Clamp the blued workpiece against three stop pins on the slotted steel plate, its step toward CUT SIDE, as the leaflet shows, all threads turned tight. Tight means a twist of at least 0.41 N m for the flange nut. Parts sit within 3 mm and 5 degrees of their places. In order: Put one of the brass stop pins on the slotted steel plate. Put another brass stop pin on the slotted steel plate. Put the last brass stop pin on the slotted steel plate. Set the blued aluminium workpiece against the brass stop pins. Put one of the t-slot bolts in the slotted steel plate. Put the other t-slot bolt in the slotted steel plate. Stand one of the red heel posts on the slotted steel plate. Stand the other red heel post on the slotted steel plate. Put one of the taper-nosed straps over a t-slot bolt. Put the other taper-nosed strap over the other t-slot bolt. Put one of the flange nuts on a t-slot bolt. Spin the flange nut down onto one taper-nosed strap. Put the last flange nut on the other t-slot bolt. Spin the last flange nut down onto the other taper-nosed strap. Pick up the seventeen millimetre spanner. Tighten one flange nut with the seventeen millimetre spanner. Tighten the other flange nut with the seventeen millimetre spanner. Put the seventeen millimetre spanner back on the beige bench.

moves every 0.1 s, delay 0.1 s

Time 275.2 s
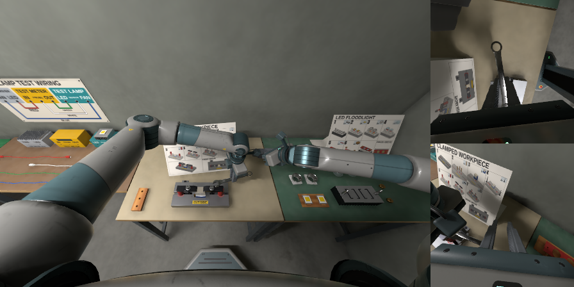C549 R550648361464570562587500550028e648581283 L522673338500600500527500404017e438587335 E500548

hold
hold
L492490497500498500500
L484481495500496500500
L472473492500494500500
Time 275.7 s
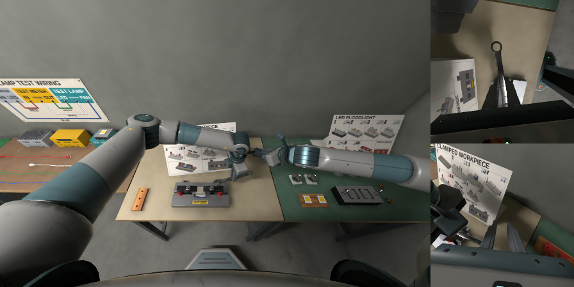C549 R550648361464570562587500550028e648581283 L522672338500600500528500404017e438586335 E500548

L461470490500492500500
L451469489500491500500
L443471488499489500500e445480497
L438474489499488500500
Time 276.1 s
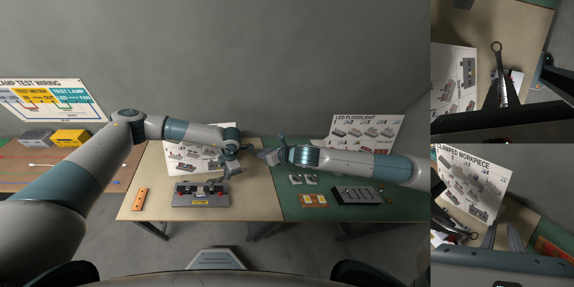C549 R550648361464570562587500550028e648581283 L511663336501600500535500406017e426581336 E500548

L435478490499488501500
L433482492500488501500
L432485494500488501500
L431488495499487501500
